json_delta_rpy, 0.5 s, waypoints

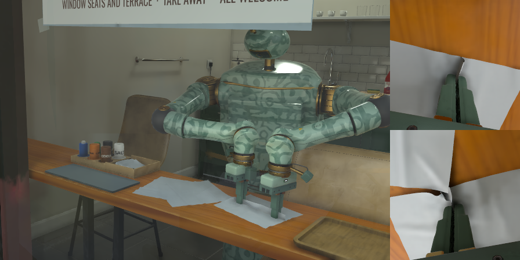R 443 7 13, 0 0 -100, -89 45 0, 2. L 506 133 13, 0 -1 -100, 89 -46 0, 2. Base. Camera 1668 348 474, -91 -38 -19, -39 92 4

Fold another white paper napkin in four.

{"right": {"position": {"x": 4.4, "y": 15.8, "z": 15.7}, "rotation": {"roll": 0.2, "pitch": 0.0, "yaw": -0.1}, "grip": 0.00}, "left": {"position": {"x": 4.0, "y": 16.6, "z": 15.6}, "rotation": {"roll": 0.0, "pitch": 0.2, "yaw": 0.0}, "grip": 0.00}}
